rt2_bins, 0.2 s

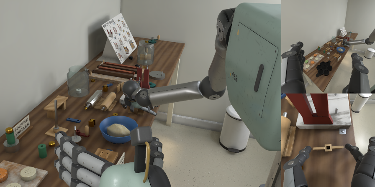R 316 -680 37, -17 -61 -77, -97 25 1, 94, tips 0 -56 145, 23 102 129, 0 55 146, -23 102 129. L 439 223 504, 29 -95 -13, -95 -27 -11, 126, tips 0 76 145, 23 -74 147, 0 -74 147, -23 -74 147. Base. Camera 438 580 792, -10 -88 -47, -100 8 6

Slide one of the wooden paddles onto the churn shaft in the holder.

0 128 128 128 128 128 128 68 128 131 128 128 128 128 128 127 128 128 128 128 128 128 128 128 128 128 0 128 128 128 128 128 128 128 128 128 128 128 128 128 128 128
